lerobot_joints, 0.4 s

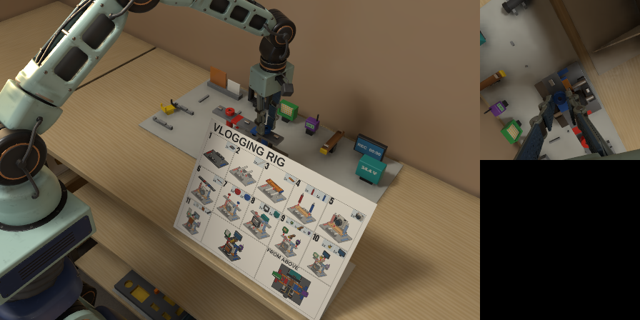R joints 7 48 -18 74 16 59 -103, 612 -177 164, 2 1 -100, -97 25 -1, 25. Torso joints 420. Base. Camera -198 -658 912, 60 41 -69, 61 -79 5
{"j1.pos": 6.5, "j2.pos": 48.1, "j3.pos": -18.0, "j4.pos": 74.3, "j5.pos": 16.2, "j6.pos": 59.3, "j7.pos": -102.8, "grip.pos": 18, "t1.pos": 420.2, "forward.pos": 0.0, "left.pos": 0.0, "turn_left.pos": 0.0}

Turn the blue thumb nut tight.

{"j1.pos": -0.7, "j2.pos": 50.2, "j3.pos": -30.3, "j4.pos": 74.6, "j5.pos": 26.3, "j6.pos": 61.2, "j7.pos": -54.0, "grip.pos": 0, "t1.pos": 420.3, "forward.pos": -0.1, "left.pos": -0.2, "turn_left.pos": 0.0}
